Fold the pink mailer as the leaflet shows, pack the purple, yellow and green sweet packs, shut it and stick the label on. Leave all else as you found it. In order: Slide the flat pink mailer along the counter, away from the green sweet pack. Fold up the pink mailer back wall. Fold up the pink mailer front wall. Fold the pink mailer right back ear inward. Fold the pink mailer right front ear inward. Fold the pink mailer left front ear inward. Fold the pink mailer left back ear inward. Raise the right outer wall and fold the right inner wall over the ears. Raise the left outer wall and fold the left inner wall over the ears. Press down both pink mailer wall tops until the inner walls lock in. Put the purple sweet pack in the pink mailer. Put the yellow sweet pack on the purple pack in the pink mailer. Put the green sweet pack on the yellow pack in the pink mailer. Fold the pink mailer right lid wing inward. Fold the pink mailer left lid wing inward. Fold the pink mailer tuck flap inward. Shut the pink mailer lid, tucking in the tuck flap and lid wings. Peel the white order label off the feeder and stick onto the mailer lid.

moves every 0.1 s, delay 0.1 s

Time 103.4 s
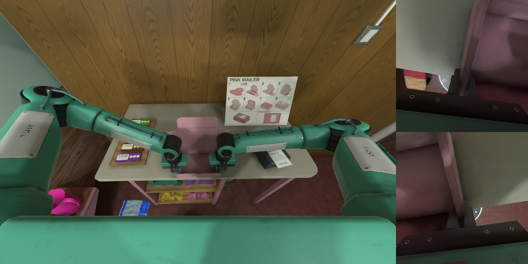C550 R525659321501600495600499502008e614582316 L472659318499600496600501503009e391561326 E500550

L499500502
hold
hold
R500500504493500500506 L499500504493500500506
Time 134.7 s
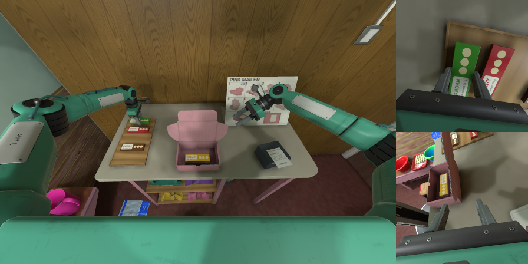C550 R546619369424564488498515599056e636578296 L404654405500600499503499400043e383566320 E500550

L508459481e482473489
L515470465e474477483
Re497501503 L519485453e472484479
L522494448e476489480
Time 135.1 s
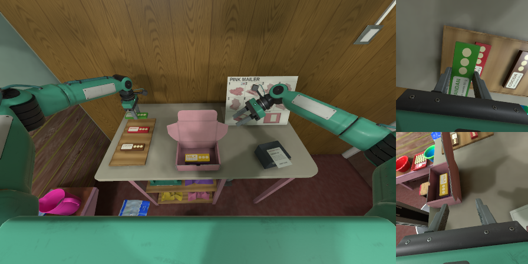C550 R546619369424564488498515599056e636578296 L407638396500600499503499400043e371554312 E500550

L523500445e478494480
L523500446500501499500e480494480
L523500446
L524500446
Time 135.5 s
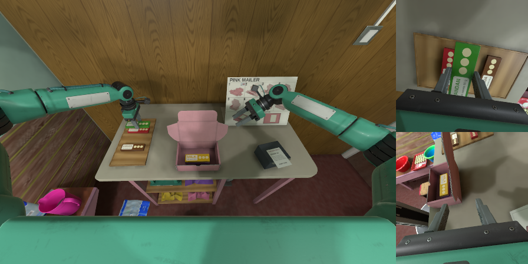C550 R546619369424564488498515599056e636578296 L417637374500600500502500400043e362550303 E500550

L527499448
L532500451e496498496
L539500460e507497508
L547500468e516499518
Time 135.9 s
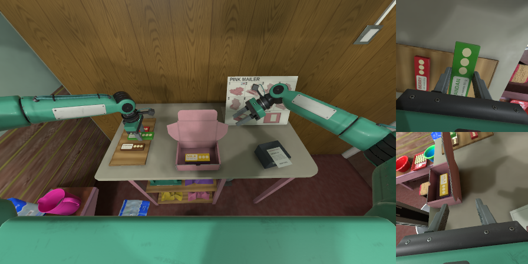C550 R546619369424564489498515599056e636578297 L428638354500600500503500400043e359550301 E500550

L553500477e524502526
L556498485e531501531
L558499488e539501535
L557500488e540502533
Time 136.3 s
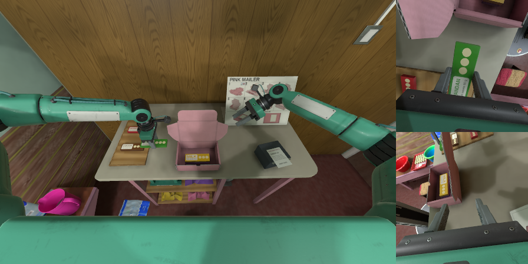C550 R546619369424564489498515599056e636578296 L447637346500600500502500400043e367549309 E500550

L557499488e544503532
L556499488e545505529
L557499489500500499500e547504527
L556500489e548504524
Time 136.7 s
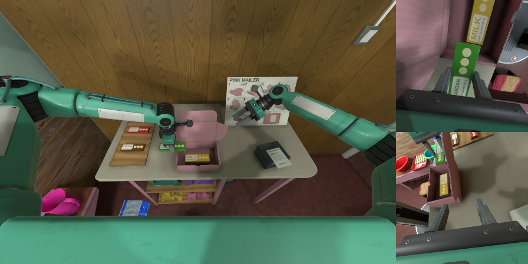C550 R546619369424564489498515599056e636578296 L470638341499600500502500400043e385551322 E500550

L555501490e548505521
L551506489500501499500e546512517
L536519493e535516512
L517533496
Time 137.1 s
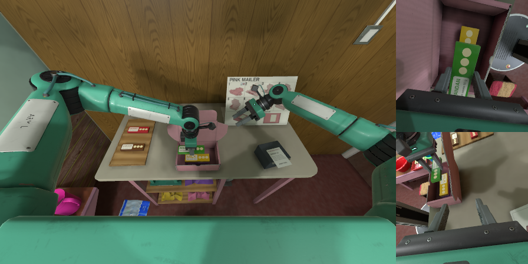C550 R545619369424564489498515599056e636578296 L493638337500600499502499400043e405553331 E500550

L504534498
L499526498
L498514499
hold
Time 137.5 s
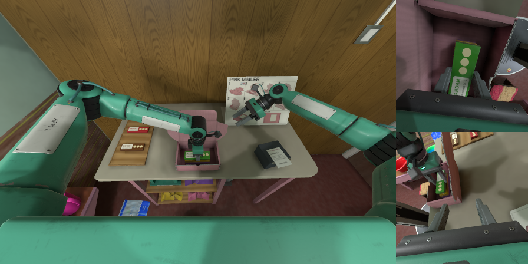C550 R545619369424564489498515599056e636578296 L498651336500600499502499400043e411561333 E500550

hold
hold
hold
hold
hold
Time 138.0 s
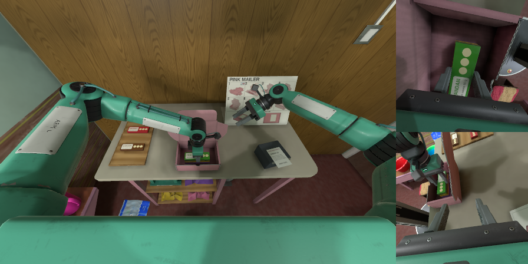C550 R545619369424564489498515599056e636578296 L497652336501600499502499400043e411562333 E500550

L498499500
hold
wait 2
L499499499500500500513
hold
